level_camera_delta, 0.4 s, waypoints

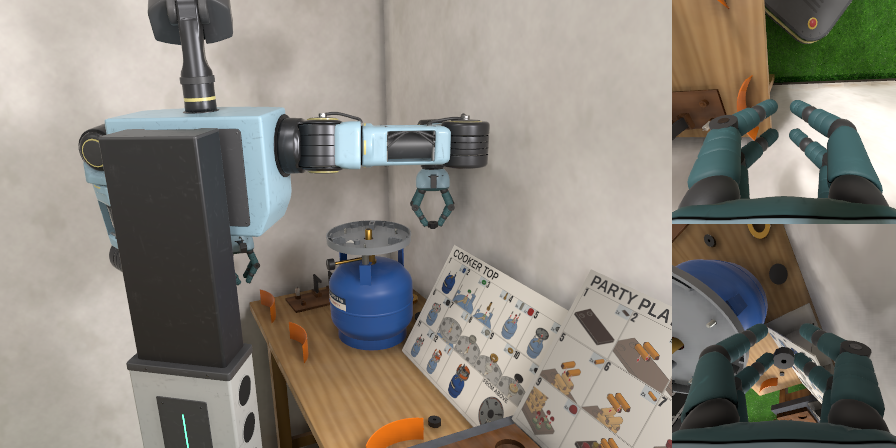R 223 452 1386, -1 100 -6, 99 1 -11, 32, tips 19 -24 131, 19 24 131, -19 18 130, -19 -19 131. L -298 618 1468, 0 100 0, -94 0 -33, 12, tips 18 14 131, 19 -14 131, -19 -14 131, -19 14 131. Base. Camera 1466, -2 31 95, 100 5 0

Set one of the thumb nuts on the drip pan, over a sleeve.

R454484518500578501501t500500500i500500500m500491497r500510497 L500500500500500500499i500500500m500500500r500500500 B500500500
